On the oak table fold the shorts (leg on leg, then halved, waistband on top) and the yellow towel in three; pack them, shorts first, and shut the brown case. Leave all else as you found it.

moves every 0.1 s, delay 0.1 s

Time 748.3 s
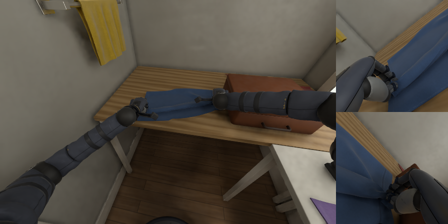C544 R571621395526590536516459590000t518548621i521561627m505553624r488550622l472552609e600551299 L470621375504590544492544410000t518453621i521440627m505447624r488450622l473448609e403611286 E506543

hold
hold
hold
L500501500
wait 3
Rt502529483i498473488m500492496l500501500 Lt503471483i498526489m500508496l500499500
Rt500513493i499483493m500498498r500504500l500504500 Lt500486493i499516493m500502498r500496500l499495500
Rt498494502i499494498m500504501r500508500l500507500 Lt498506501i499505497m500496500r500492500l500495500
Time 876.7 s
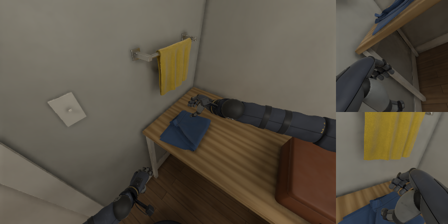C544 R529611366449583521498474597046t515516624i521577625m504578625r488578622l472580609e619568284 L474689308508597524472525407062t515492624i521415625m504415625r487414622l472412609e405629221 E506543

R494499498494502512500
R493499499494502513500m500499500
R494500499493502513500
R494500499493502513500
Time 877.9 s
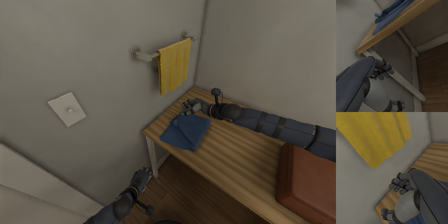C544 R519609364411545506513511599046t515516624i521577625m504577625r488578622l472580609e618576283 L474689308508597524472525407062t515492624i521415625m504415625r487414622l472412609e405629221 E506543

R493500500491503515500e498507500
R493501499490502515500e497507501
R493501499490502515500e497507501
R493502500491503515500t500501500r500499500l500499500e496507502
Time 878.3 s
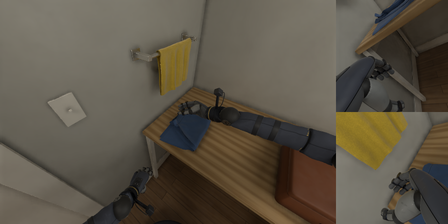C544 R516609363403525505512528595046t515516624i521577625m504577625r488578622l472580609e617579284 L474689308508597524472525407062t515492624i521415625m504415625r487414622l472412609e405629221 E506543

R492502500490503515500e496505502
R492502499490502516500
R492502499490502516500
R493502500490503515500e494486511
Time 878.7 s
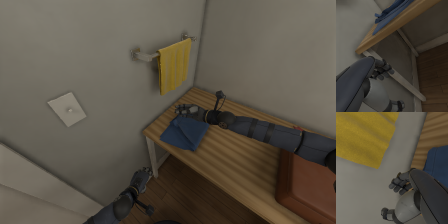C544 R513609363400503506507544590045t515517624i521577625m504577625r488577622l472579609e615579286 L474689308508597524472525407062t515492624i521415625m504415625r487414622l472412609e405629221 E506543

R492502500489503515500e492486512
R493502501489503516500e492494509
R492502500489502516500i500499500
R493503500490502514500
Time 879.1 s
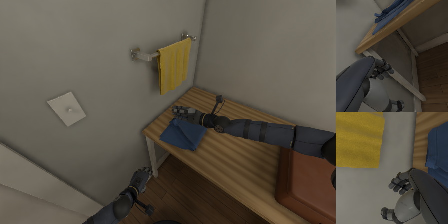C544 R509609364402482512499558581045t515517624i521577625m504577625r488577622l472579609e612575290 L474689308508597524472525407062t515492624i521415625m504415625r487414622l472412609e405629221 E506543

R496501500494502509500
hold
hold
R500500500
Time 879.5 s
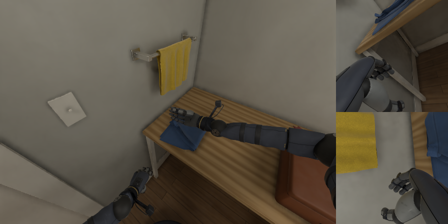C544 R508609364405472515494564577045t515517624i521576625m504577625r488577622l472579609e611577290 L474688308508597524472525407062t515492624i521415625m504415625r487414622l472412609e405629221 E506543

R499501500499500501500
R497501500496501507500
R494502500492502512500
R492503501490502515500
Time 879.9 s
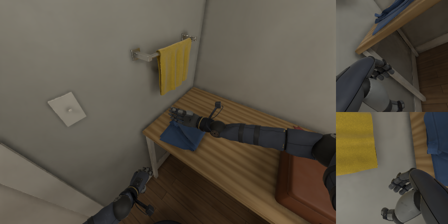C544 R507609364408465519489568573045t515517624i521576625m504577625r488577622l472579609e609579290 L474688308508597524472525407062t515492624i521415625m504415625r487414622l472412609e405629221 E506543

R492502501489502516500t500501500
R492503501489502516500m500499500
R493502501490503516500
R493503500490503516500
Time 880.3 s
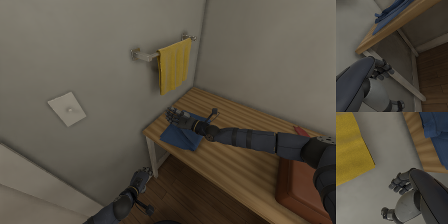C544 R504609365419448528474574562044t515518624i521576625m504576625r488577622l472579609e606585291 L474688308508597524472525407062t515492624i521415625m504415625r487414622l472412609e405629221 E506543

R493503501490503516500
R492503501490502516500
R492502501490502516500e490510502
R493502502490502515500
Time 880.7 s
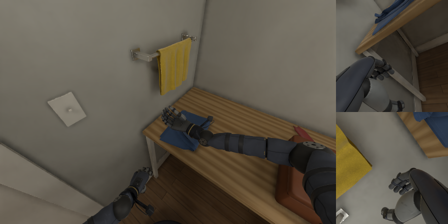C544 R501610366434436540458575552043t515518624i521576625m504576625r488577622l472579609e601591292 L474688308508597524472525407062t515492624i521415625m504415625r487414622l472412609e405629221 E506543

R493502502490503515500r500499500l500499500
R494503502491503515500
R493503501491502515500
R493502502491502515500
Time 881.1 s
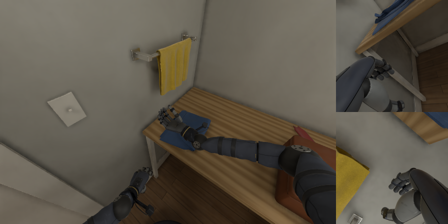C544 R499611367451430551444571543043t515518624i521576625m504576625r488576622l472578609e597596292 L474689308508597524472525407062t515492624i521415625m504415625r487414622l472412609e405629221 E506543

R493502502491503515500
R494502502492503514500
R494502502492502514500
R495501503492502514500
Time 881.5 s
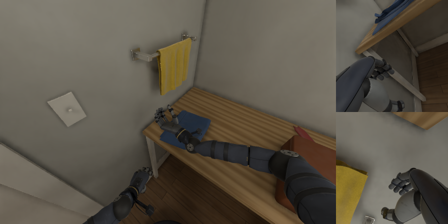C544 R497612369468428562431562537043t515518624i521576625m504576625r488576622l472578609e592602291 L474689308508597524472525407062t515492624i521415625m504415625r487414622l472412609e405629221 E506543

R494502502492503514500t500501500
R494502503493503513500t499500500i500499500
R494503502493503513500
R495501503493503513500
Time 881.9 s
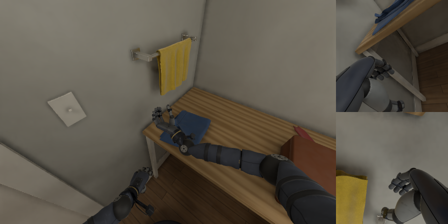C544 R495613370485431571421551534043t515518624i521576625m504576625r488576622l472578609e586607290 L474689308508597524472525407062t515492624i521415625m504415625r487414622l472412609e405629221 E506543

R495502503493503512500e488507500
R496501503494503512500e488505500
R496502503495503512500
R495502503495503511500
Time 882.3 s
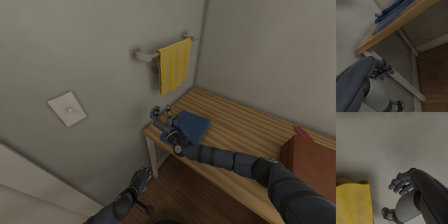C544 R494614372500437577414540533043t515518624i521575625m504576625r488576622l472578609e581610289 L474689308508597524472525407062t515492624i521415625m504415625r487414622l472412609e405629221 E506543

R496501503495503511500
R496501502495502510500
R497501503495503510500m500499500
R497501503495503510500
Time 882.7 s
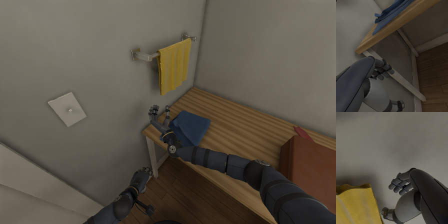C544 R493615373513443581411529534043t515518624i521575625m504576625r488576622l472578609e576613289 L474689308508597524472525407062t515492624i521415625m504415625r487414622l472412609e405629221 E506543

R496502503496503509500
R497501503497503508500
R497501503497503508500
R497501503496503508500
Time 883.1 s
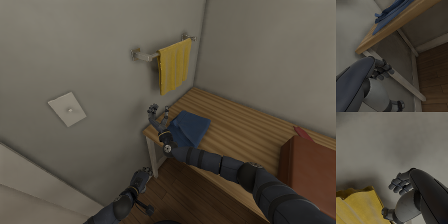C544 R492615375523450584409519537042t515518624i521575625m504575625r488576622l472578609e570616288 L474689308508597524472525407062t515492624i521415625m504415625r487414622l472412609e405629221 E506543

R498502503497503508500
R498501502497502507500
R498501502498502506500
hold
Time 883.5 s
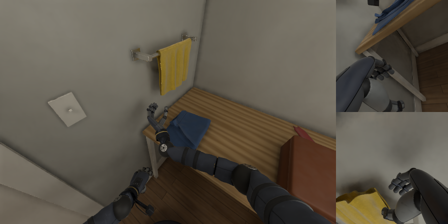C544 R491616376531457585409511540042t515518624i521575625m504575625r488576622l472578609e566617287 L474689308508597524472525407062t515492624i521415625m504415625r487414622l472412609e405629221 E506543

R499500501499501501500
R500500500
hold
hold
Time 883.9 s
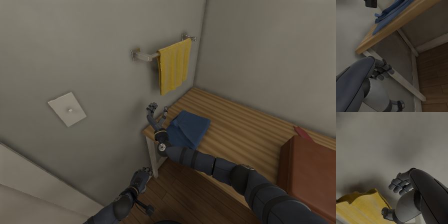C544 R491616376533458585409511540042t515518624i521575625m504575625r488576622l472578609e565617287 L474689308508597524472525407062t515492624i521415625m504415625r487414622l472412609e405629221 E506543

Rt500497500i500504501m500502500r500498500
Rt500488501i501513502m500510501r500485494l501494500
Rt500478500i502524500m501520501r501468475l505473490
Rt501475498i503523498m502526500r502467456l507463473
Rt501481498i502514498m502521499r501483459l505470458
